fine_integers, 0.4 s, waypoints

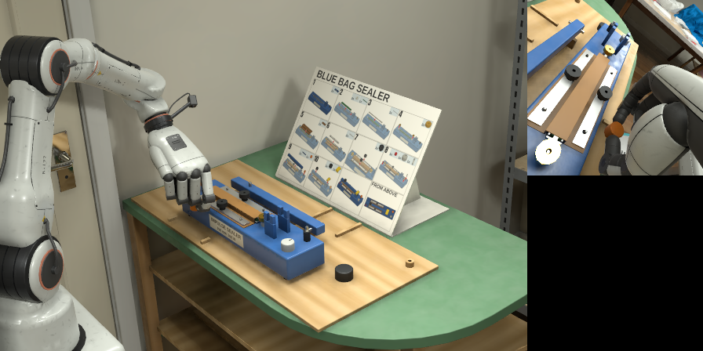R 508 148 73, 0 -2 -100, -2 -100 2, 9, tips 24 44 154, 25 86 157, 9 63 89, -15 60 80, -31 59 73. Base. Camera -321 -1293 960, 52 73 -44, 80 -60 -5
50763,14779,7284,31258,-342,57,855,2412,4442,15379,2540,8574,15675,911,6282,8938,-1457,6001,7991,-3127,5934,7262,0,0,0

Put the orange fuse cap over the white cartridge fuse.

53820,6382,12606,31128,-2663,-80,0,2508,4873,15219,2623,8065,15478,909,6237,9006,-1480,5971,7997,-3050,5899,7290,-13,-19,1
